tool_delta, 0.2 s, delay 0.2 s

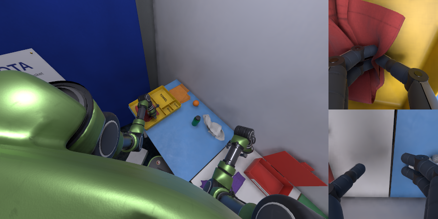R 486 812 134, 0 100 0, -68 0 73, 55, tips 0 -37 145, 12 35 146, -12 36 146. L -102 911 443, 0 100 5, 68 4 -73, 0, tips 0 -4 141, 12 -17 145, -12 -18 145. Base. Camera 933, 0 87 50, 100 0 0

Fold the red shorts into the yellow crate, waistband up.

R500500500500500500501t500499500i500500500m500500500 L499501489500507501500t500487492i500514495m500514496 B500500500
